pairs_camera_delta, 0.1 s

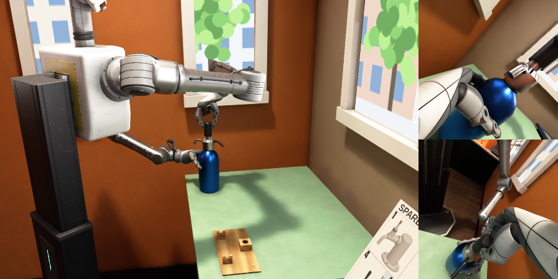R -8 -69 1717, 3 95 31, -98 -3 17, 27, tips 15 27 134, 25 71 135, 7 71 135, -11 46 60. L -2 107 1779, 64 39 -67, -77 22 -60, 90, tips 9 5 134, 25 -100 136, 6 -101 136, -11 -102 131. Base. Camera 1564, -3 -95 -32

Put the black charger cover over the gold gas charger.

R: position x=+2 y=+1 z=-1 rotation rx=+0.8 ry=+27.0 rz=+9.1 grip=-15 thumb thumb_x=+1 thumb_y=+14 thumb_z=-3 index index_x=-1 index_y=-8 index_z=-2 middle middle_x=+0 middle_y=-5 middle_z=-2 ring ring_x=+0 ring_y=-1 ring_z=+1 | L: position x=+0 y=+3 z=+0 rotation rx=+0.0 ry=-0.1 rz=+0.0 grip=-15 thumb thumb_x=+3 thumb_y=-32 thumb_z=+2 index index_x=-2 index_y=+24 index_z=+0 middle middle_x=-1 middle_y=+11 middle_z=+0 ring ring_x=+0 ring_y=+4 ring_z=+0 | base forward=+0 left=+0 turn_left=+0.0
